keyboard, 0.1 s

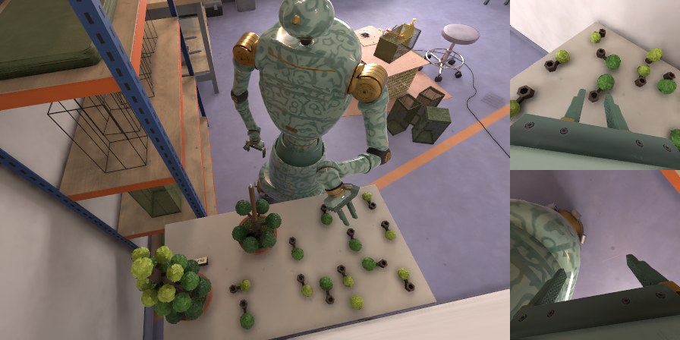R -61 1374 1057, 1 100 -1, -87 1 50, 110. L 317 933 386, 45 68 -58, -80 2 -60, 35. Base. Camera 1715, -4 83 55, 100 5 0

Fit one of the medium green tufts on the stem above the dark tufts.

L> d4 f11 s7
